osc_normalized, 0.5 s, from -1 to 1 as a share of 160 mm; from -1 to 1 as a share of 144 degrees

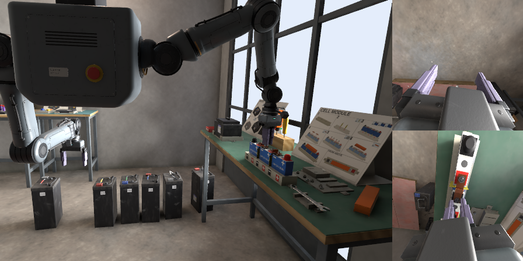R 224 -682 942, 0 0 -100, 50 -87 0, 16. L 454 259 751, 0 0 -100, 0 -100 0, 94. Base. Camera -770 -295 1175, 98 -7 -19, -6 -100 3

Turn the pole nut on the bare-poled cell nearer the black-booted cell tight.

[0.042, -0.026, -0.002, 0.001, 0.001, 0.433, 0.66, 0.000, 0.000, 0.000, 0.000, 0.000, 0.000, -1.00, 0.000, 0.000, 0.000]
